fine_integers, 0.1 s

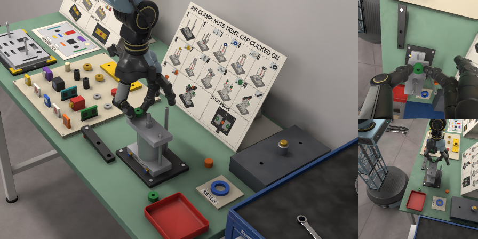R 624 -140 154, 0 0 -100, 99 14 0, 21, tips 0 -23 175, 30 95 176, 0 21 177, -30 95 176. Base. Camera -7 -1116 981, 50 63 -60, 80 -60 4
62380,-13997,15370,20583,23665,2,2109,0,-2327,17456,3034,9500,17621,0,2113,17654,-3034,9535,17594,0,0,0

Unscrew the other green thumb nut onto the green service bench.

62405,-14004,15328,14778,27767,30,636,0,-723,16851,3034,9575,17570,0,-423,16620,-3034,9508,17606,-14,-3,0
